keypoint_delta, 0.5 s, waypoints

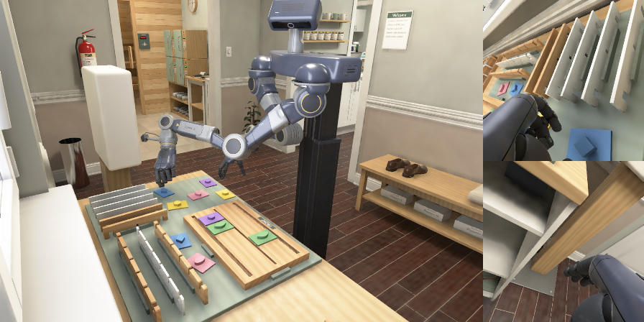R -38 663 1455, 0 100 0, -94 0 -33, 96, tips 15 -12 123, 21 106 124, 4 106 125, -13 107 122, -28 104 102. L -286 537 1089, 12 99 -2, 13 0 99, 22, tips 16 -21 107, 17 -73 108, 6 -43 74, -10 -40 66, -21 -39 59. Base. Camera 1448, 0 37 93, 100 -1 0

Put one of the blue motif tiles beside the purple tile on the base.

R500499499500501500500500500 L499507502498500500498500500t500500500i500500500m500500500r500500500l500500500 B500500500
